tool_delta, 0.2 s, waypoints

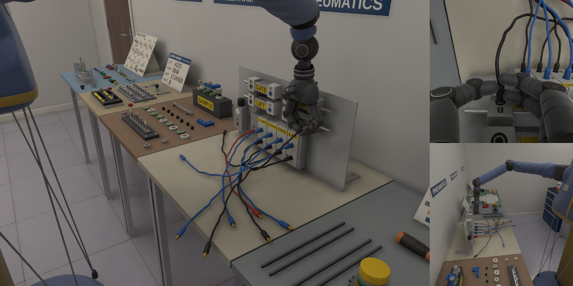R 269 449 1006, 7 100 3, -48 0 88, 3, tips 0 -16 158, 15 5 161, -15 14 161. Base. Camera 639, -1 43 90, 100 3 0

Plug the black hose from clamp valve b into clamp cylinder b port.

R489501499500500500497t500516491i500488492m500485492 B500500500
